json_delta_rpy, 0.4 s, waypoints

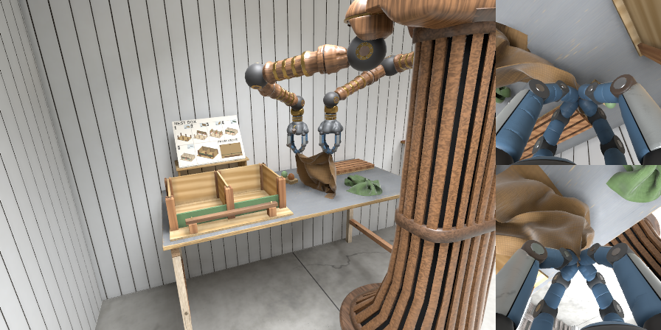R 518 90 273, 1 0 -100, -100 -8 -1, 4, tips 0 -12 173, 11 1 173, 2 11 173, -10 -2 173. L 661 215 260, 1 0 -100, -14 99 0, 6, tips 0 13 173, 9 -3 172, 0 -13 172, -12 3 172. Base. Camera -762 952 683, 92 -27 -30, -30 -95 -7

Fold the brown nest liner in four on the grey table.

{"right": {"position": {"x": 22.5, "y": -30.4, "z": 35.9}, "rotation": {"roll": -0.3, "pitch": 0.3, "yaw": 15.7}, "grip": 0.00, "thumb": {"thumb_x": 0.0, "thumb_y": 18.5, "thumb_z": -13.0}, "index": {"index_x": -30.3, "index_y": -0.6, "index_z": -23.4}, "middle": {"middle_x": -2.0, "middle_y": -30.3, "middle_z": -24.7}, "ring": {"ring_x": 29.9, "ring_y": 2.0, "ring_z": -23.9}}, "left": {"position": {"x": -23.9, "y": 10.8, "z": 41.8}, "rotation": {"roll": -0.1, "pitch": 0.4, "yaw": 14.7}, "grip": 0.00, "thumb": {"thumb_x": 0.0, "thumb_y": -18.7, "thumb_z": -13.0}, "index": {"index_x": -26.3, "index_y": 3.1, "index_z": -20.9}, "middle": {"middle_x": 0.4, "middle_y": 28.5, "middle_z": -22.0}, "ring": {"ring_x": 28.3, "ring_y": -2.7, "ring_z": -22.1}}, "base": {"forward": -0.1, "left": -0.1, "turn_left": 0.0}}
